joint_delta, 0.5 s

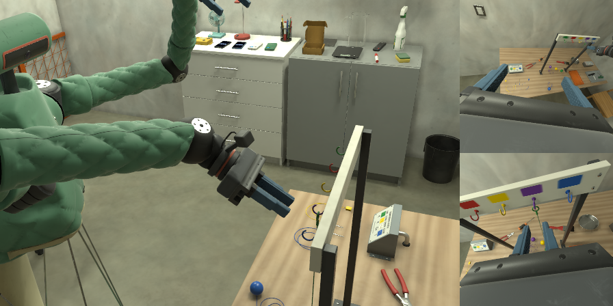R joints 21 125 -17 130 -121 55 86, 609 -623 1304, 70 -47 -53, -56 -83 0, 25. L joints 83 30 -30 111 -97 87 18, 700 64 1516, 48 -73 -48, -83 -55 1, 110. Torso joints 683. Camera 359 -1274 1817, 20 84 -50, 97 -25 -4

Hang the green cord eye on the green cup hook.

R475485512495454526540500 L499501501501501500500500
